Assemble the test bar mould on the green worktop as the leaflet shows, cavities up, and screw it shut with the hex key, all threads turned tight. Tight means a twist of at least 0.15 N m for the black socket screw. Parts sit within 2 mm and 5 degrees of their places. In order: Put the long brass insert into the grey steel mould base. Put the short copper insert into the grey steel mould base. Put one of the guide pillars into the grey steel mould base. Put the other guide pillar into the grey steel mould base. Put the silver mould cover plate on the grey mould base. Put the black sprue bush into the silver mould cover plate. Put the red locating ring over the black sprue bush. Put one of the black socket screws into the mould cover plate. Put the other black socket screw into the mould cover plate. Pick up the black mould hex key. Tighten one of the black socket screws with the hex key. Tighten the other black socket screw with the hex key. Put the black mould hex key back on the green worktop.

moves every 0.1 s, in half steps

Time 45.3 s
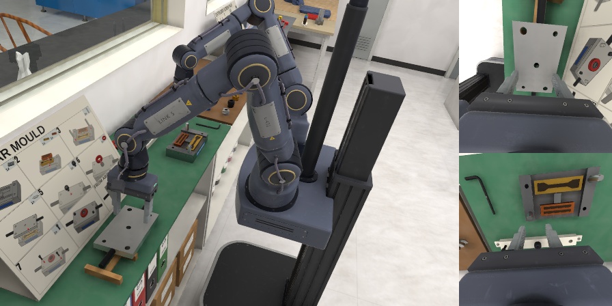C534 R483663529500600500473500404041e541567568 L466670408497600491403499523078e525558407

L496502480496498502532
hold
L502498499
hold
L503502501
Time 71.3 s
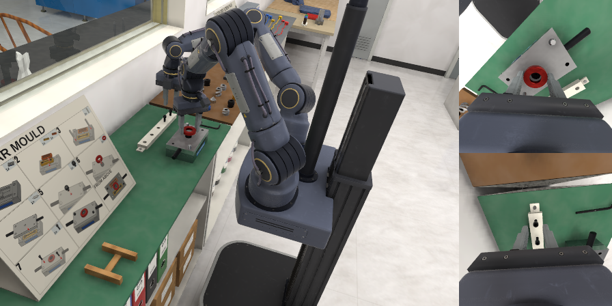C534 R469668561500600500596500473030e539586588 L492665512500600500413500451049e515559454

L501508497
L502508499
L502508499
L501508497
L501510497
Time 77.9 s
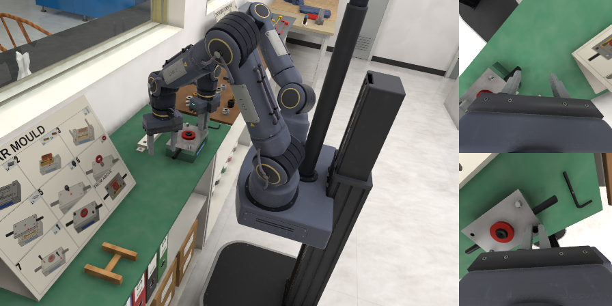C534 R504669526501600501573499568011e542580586 L474664475500600500413500451061e516556430

R502500499500608500500e507476480
R502500499500610500500
R502500499500610500500
R502500499500612500500
R502500499500610500500e506478478
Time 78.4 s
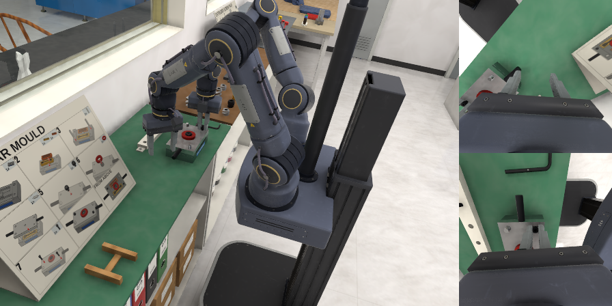C534 R504669526501600500596499472011e545572580 L474664475500600500413500451061e516556430

R502500499500608500500
R502500499500608500500
R500500500500608500500
R500500500500608500500e507484480
R500500500500612500500
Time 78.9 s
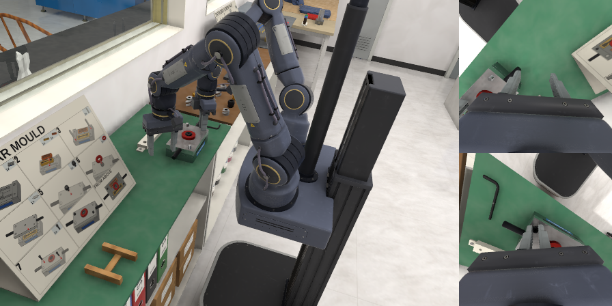C534 R504669526501600499526499403011e548566573 L475664475500600500413500451061e516556430

R500500500498610501500
R500500500498610501500
R500500500500608500500
R500500500500608500500
R500500500500608500500e505488479
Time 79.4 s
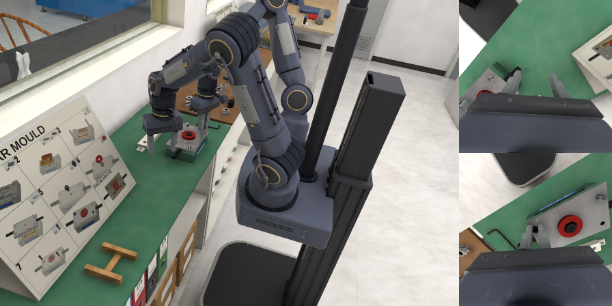C534 R504669526500600499430499428011e550561566 L474664475500600500413500451061e517556430

R500500500501610502500
R502500499501610502500
R502500499499610503500
R502500499498610501500
R502500499500584500500
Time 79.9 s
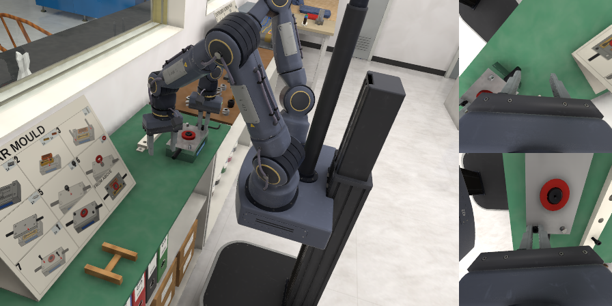C534 R504669526499600500402499522011e552557559 L474664475500600500413500451061e517557430

R500498500500542500500
hold
hold
R500498500501500502514
hold
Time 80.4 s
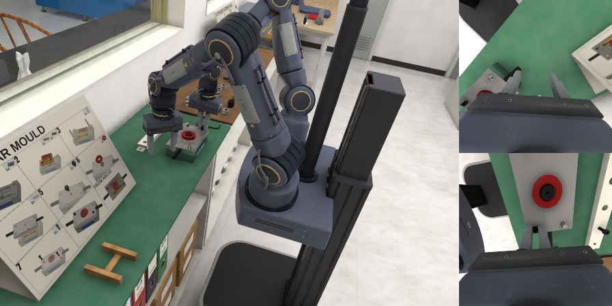C534 R504669526499600500405499532011e552556557 L474664475500600500413500451061e517557430

hold
hold
hold
R502500499500498500500
R504498498
R502484499500492500500e509500511
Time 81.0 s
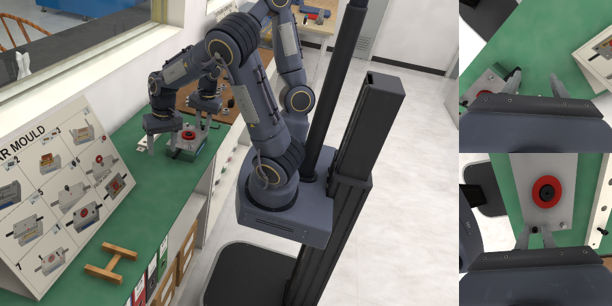C534 R503669526499600500405499531025e552556557 L474664475500600500413500451061e517557430

R499470503500480500500
R485472510500454500500
R468482520502428499504
R440488536502414499500
R419492547502410499500
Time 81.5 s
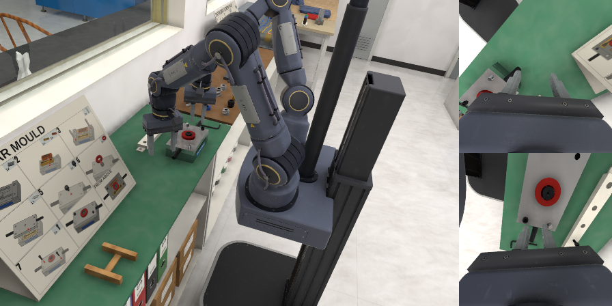C534 R496663530499600500402499482029e552559563 L475664475500600500413500451061e517557430

R416498551502410499500
R421500548502410499500e452546538
R421502548500410500500
R420506549500410500500
R433512539500410500500
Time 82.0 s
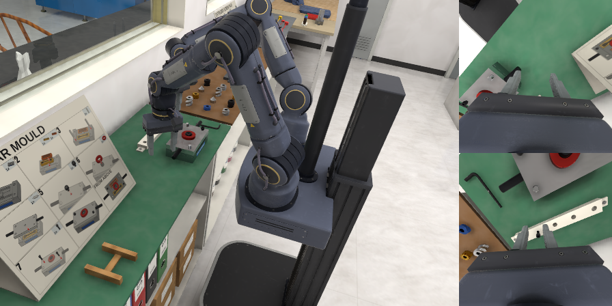C534 R473663544500600500448500414029e538571572 L474664475500600500413500451061e517556430

R454518525501416502500
R476518515501434502500
R491512505501454502500
R498506501501476502500
R502500499500492500500
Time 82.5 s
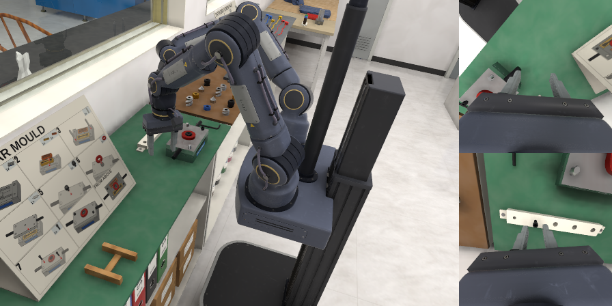C534 R466667548500600500499500400029e533578575 L475664475500600500413500451061e517556430

R502498499
hold
R502502499
R502512499
R502522499501500502500
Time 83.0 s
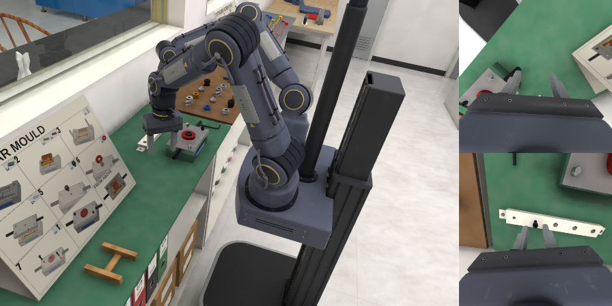C534 R466668548500600500500500400029e533579575 L474664475500600500413500451061e517556430

R502526499
R502524499500500500470e489516506
R502516499e491514505
Re495506503
hold
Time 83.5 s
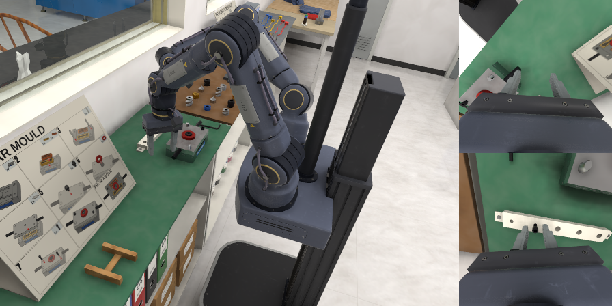C534 R466674548500600500500500400029e531581576 L474664475500600500413500451061e517556430

hold
hold
hold
hold
R502494499 L501498497
R502474499 L496498480
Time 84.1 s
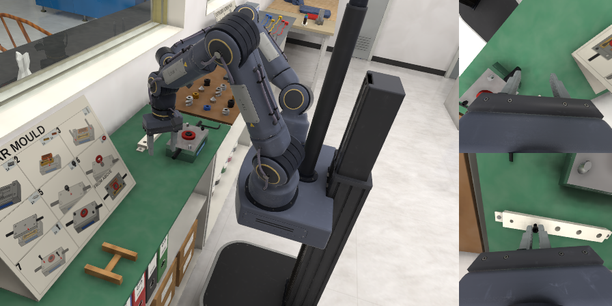C534 R466674548500600500500500400012e531581576 L474664475500600500413500451061e517556430

R502456499500496500500 L489498456
R502460495501466502500 L481498424
R505476488502436499500 L475500404
R507484480502418499500 L471500393
R510488469500414500500e499512510 L473498396
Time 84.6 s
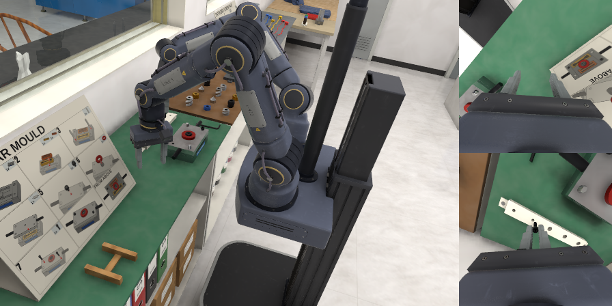C534 R466666546500600500531500405012e533579576 L470664458500600500413500451061e520556420

R515486457500410500500e495512507 L480498418
R517484447500412500500 L487498448
R519484435500412500500 L493498474
R524486427500414500500 L500498491
R522486436500414500500
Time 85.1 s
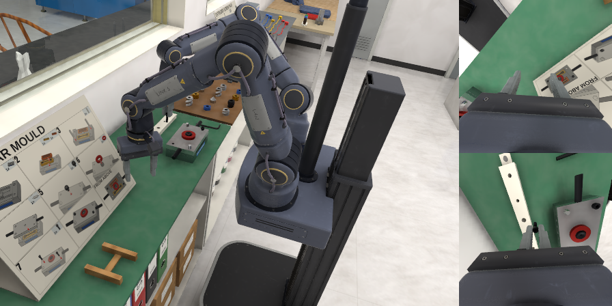C534 R471662530500600500595500468012e531580575 L465663442500600500413500451061e522556416

R518488446500412500500e482516496 L503500501
R516490450500410500500e480520497
R518492449500412500500e480518493
R521488438498412501500e478514485
R522486428500412500500e471516477
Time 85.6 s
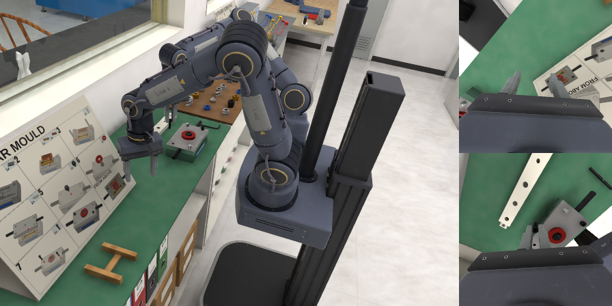C534 R475659515500600500587500548012e526584573 L465664442500600500413500451061e521556416

R521488431500412500500
R520492441499414498500
R517494452500410500500
R512496464498414501500
R510500476498420501500e481526495
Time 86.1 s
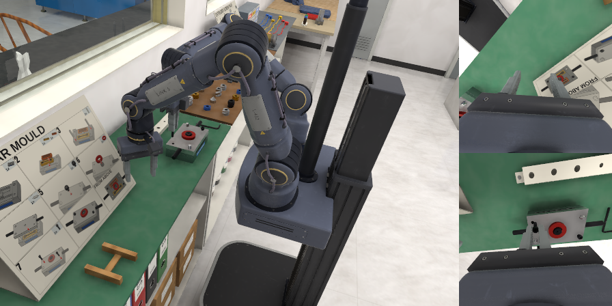C534 R480657501500600500530500595012e519588567 L465664442500600500413500451061e521556416

R507504487500432500500e483526498
R503506494500452500500e488520500
R502508499500474500500
R503514501
R503514501
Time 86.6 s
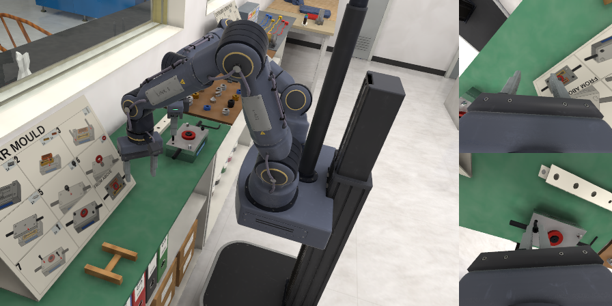C534 R480659498501600500484500599012e517593567 L465664442500600500413500451061e521556416

R503510501
hold
hold
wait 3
L502498504
hold
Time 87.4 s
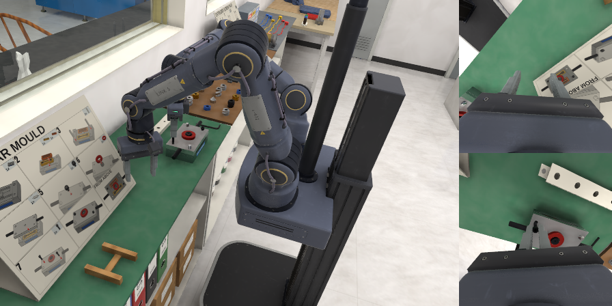C534 R480661498500600500484500599012e516594567 L465664442500600500413500451061e521556416

hold
hold
R503498501501498502500
R502500504504498503500
R502504504
R503508501
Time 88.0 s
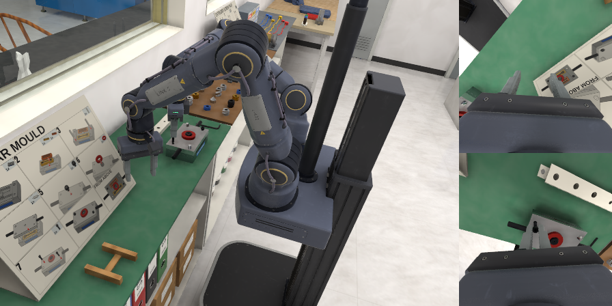C534 R480661498499600501483498599012e516593566 L465664442500600500413500451061e521556416

R502510499
R502510499
R503510501
R503510501
R503510501
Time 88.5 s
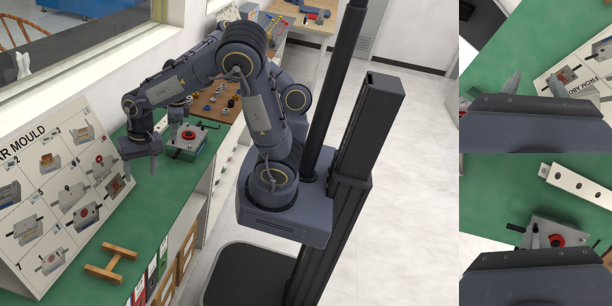C534 R480664498500600501483499599012e516594566 L465664442500600500413500451061e521556416

R503510501
R501510502
R501508502
R503508501
R503510501
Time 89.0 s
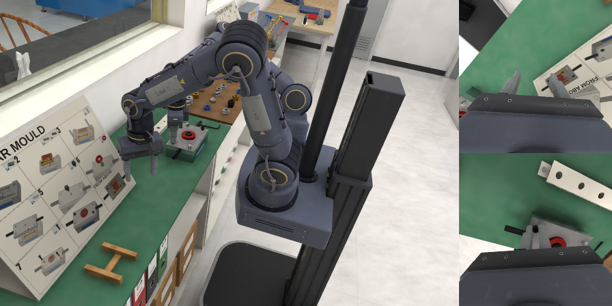C534 R480667498499600501483499599012e515596566 L465664442500600500413500451061e521556416

R503508501500524500500
R502504499500566500500e502492495
R502500499500592500500
R502500499500602500500
R500500500500604500500e506480490
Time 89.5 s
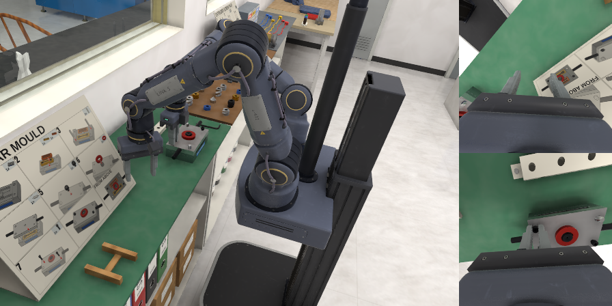C534 R481668498501600501542498591012e516592564 L465664442500600500413500451061e521556416

R500500500501604502500
R500500500501604502500
R500500500500602500500e508480489
R500500500500602500500
R500500500500604500500
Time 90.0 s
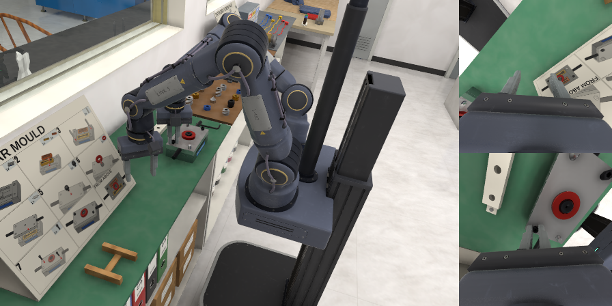C534 R481669498502600501599498517012e518586561 L465664442500600500413500451061e521556416

R500500500500604500500e509478488
R500500500501602502500
R500500500501604502500
R500500500500604500500e510480485
R500500500498602501500
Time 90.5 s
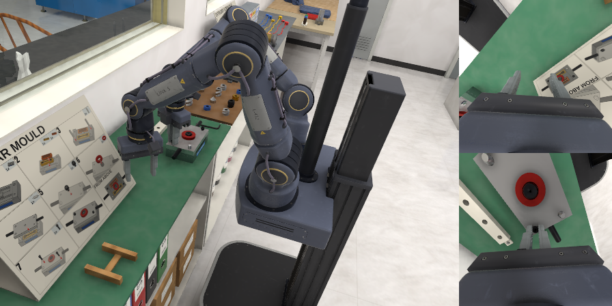C534 R480669498502600499569498427012e521579557 L465664442500600500413500451061e521556416

R500500500500602500500
R500500500500604500500
R500500500501604502500e512478480
R500500500501604502500
R500500500498604501500
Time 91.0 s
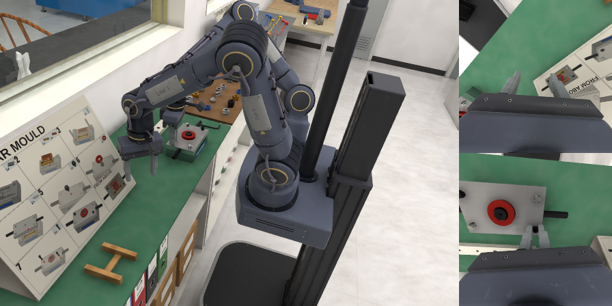C534 R480669498501600499488499401012e525573551 L465664442500600500413500451061e521556416

R500500500498602501500
R500500500501602502500e513482474
R500500500501602502500
R500500500500602500500
R500500500500602500500
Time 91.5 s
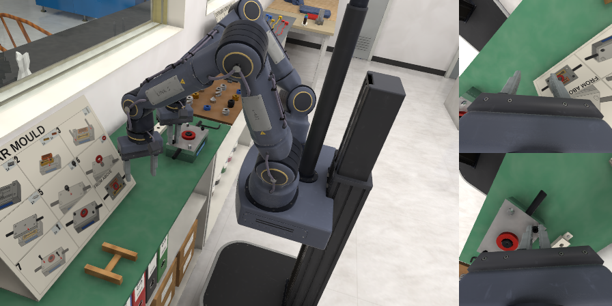C534 R481669498500600499407499463012e529568544 L465664442500600500413500451061e521556416

R500500500501602502500
R500500500499582503500
R500500500499538503500e503496494
hold
hold
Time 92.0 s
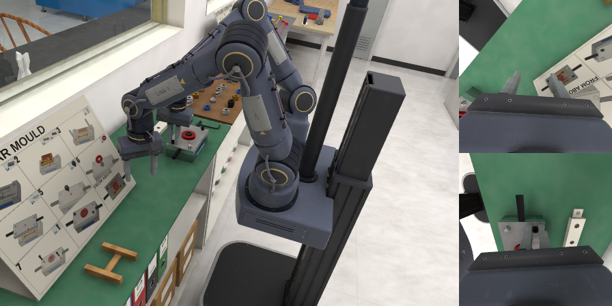C534 R481669498499600500402499517012e531565539 L465664442500600500413500451061e521556416

R500498500500500500500
hold
hold
R500500500501498502514
hold
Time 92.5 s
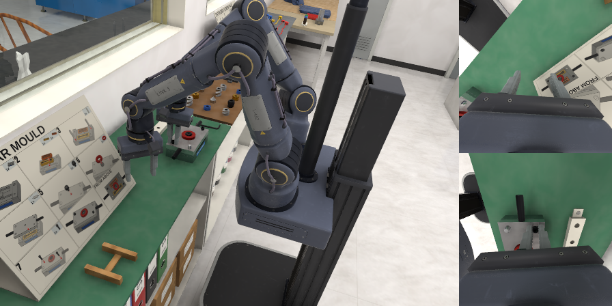C534 R481669498499600500402499518012e531565539 L465664442500600500413500451061e521556416

hold
hold
hold
R503498501
R503486501498496501500
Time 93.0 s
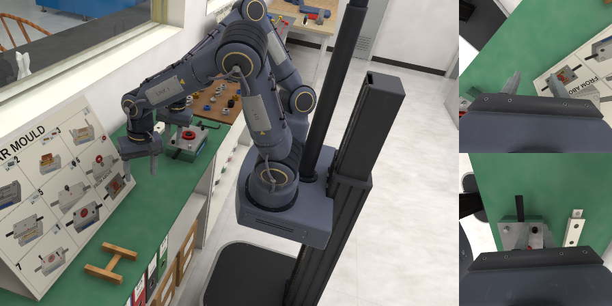C534 R480669498499600500401499517026e531565539 L465664442500600500413500451061e521556416

R504468503500490500500
R513456523500472500500
R527454554500444500500
R541466587502432499500
R547482606502436499500
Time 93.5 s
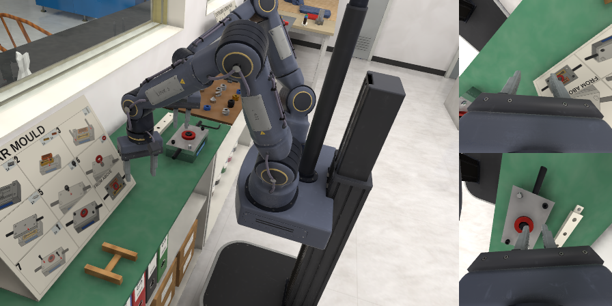C534 R486659512499600500403499475026e540560550 L465664442500600500413500451061e521556416

R551492613502440499500
R552498615502436499500
R553502617501432497500e570494564
R552510615501432497500
R548530604502426499500
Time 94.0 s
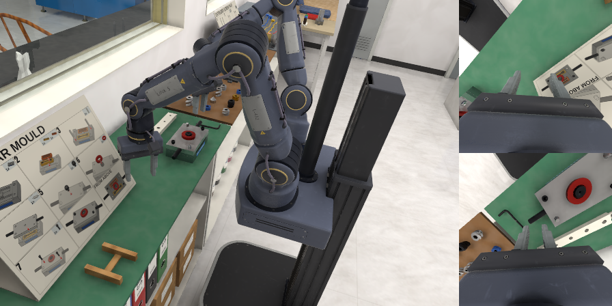C534 R500660543500600500435499424026e559558567 L465664442500600500413500451061e521556416

R540556585502420499500
R526566556502428499500
R515560528502446499500
R508542510500468500500
R503518501500488500500
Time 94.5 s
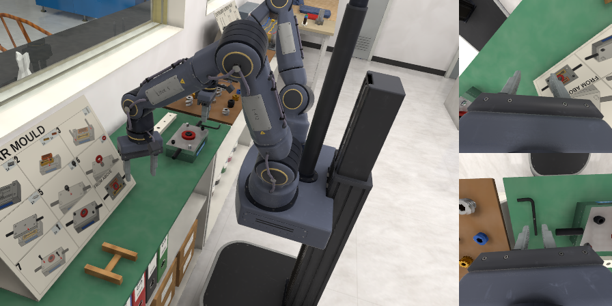C534 R504675554500600499479499402026e558562574 L465664442500600500413500451061e521556416

hold
hold
hold
R501514502
R504528503
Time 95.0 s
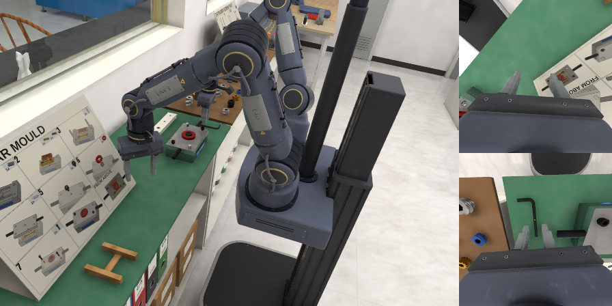C534 R505677554500600500479500402026e557563575 L465664442500600500413500451061e521556416

R503534501
R502530499500502500474
R502516499
hold
hold
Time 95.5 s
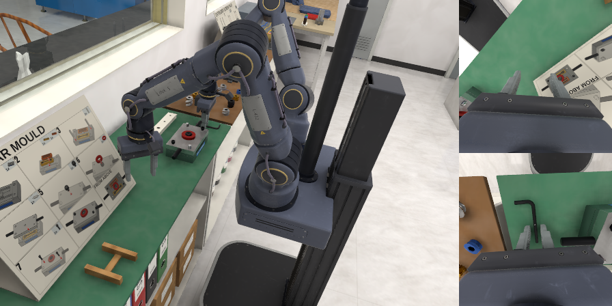C534 R505682554500600500479500402013e552565575 L465664442500600500413500451061e521556416

hold
hold
R502496499
R501480497496510502500
R499460494489526504500
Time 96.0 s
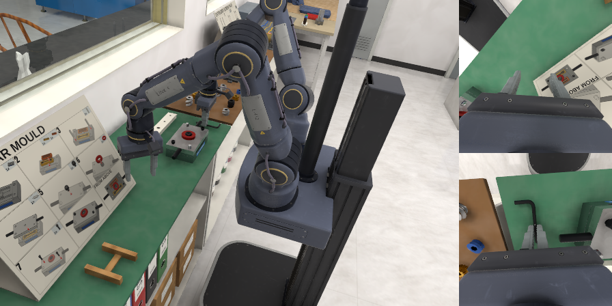C534 R504679553499600498473498404006e554564575 L465664442500600500413500451061e521556416

R496442484477546504500
R490428474469562501500
R483430457461572496500e542488502
R475442443459572493500e521496505
R467456427459572488500e499502503
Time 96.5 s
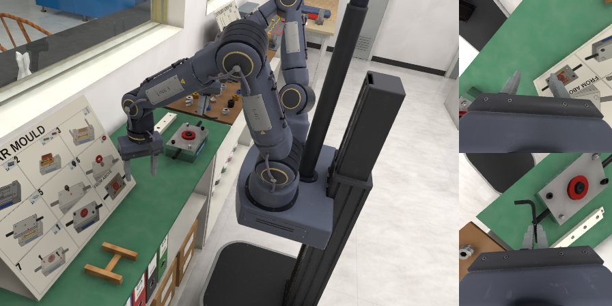C534 R500663543492595469423474441006e566560575 L465663442500600500413500451061e521556416

R462466414456572483500
R456476403454570479500
R455480402454566475500
R455482402455560472500
R457484410457554471500
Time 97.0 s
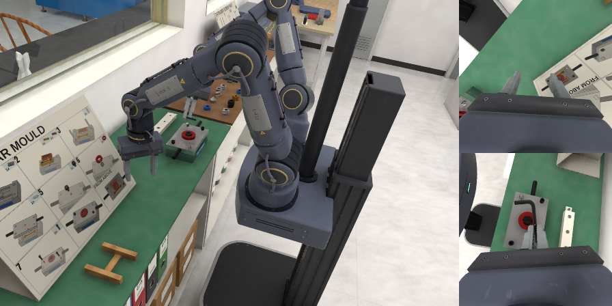C534 R488657517484579441401486507006e557563575 L465664442500600500413500451061e521556416

R467488427463542475500
R479492450474528482500
R491496475486514492500
hold
hold
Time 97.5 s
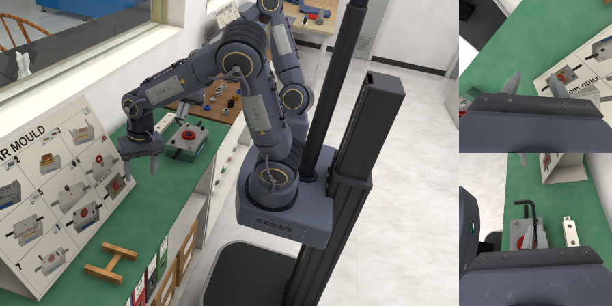C534 R483655508482570431404500526006e550567576 L465664442500600500413500451061e521556416

hold
hold
L508490523510490497474
L517478548518478492500
L527466579531466485500
L534458602539456480500
